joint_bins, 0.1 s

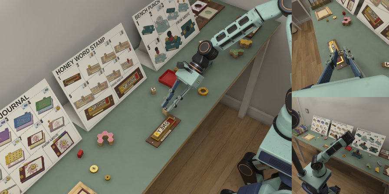R joints 53 47 60 120 21 25 81, 497 169 96, 19 72 -66, 97 -25 0, 23. Torso joints 336. Base. Camera 12 1038 1175, 39 -57 -72, -82 -57 1

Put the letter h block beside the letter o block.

124 129 125 122 122 141 124 24 128 128 128 128
